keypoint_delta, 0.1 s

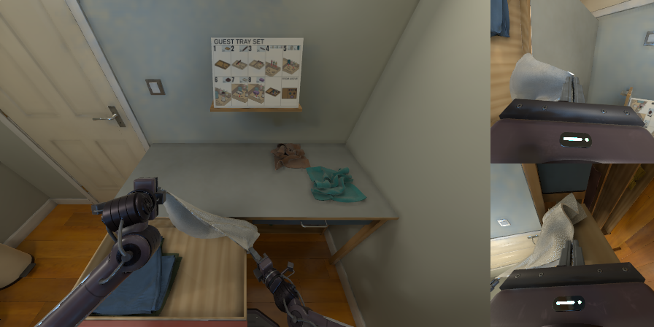R 30 770 261, -52 31 80, 17 95 -26, 3. L -294 439 335, -24 63 74, 0 -76 65, 3. Base. Head 0 43. Camera 1515, 0 68 73, 100 0 0

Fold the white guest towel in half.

R500500500501504499499496501 L500500500500503497500496503 B500500500
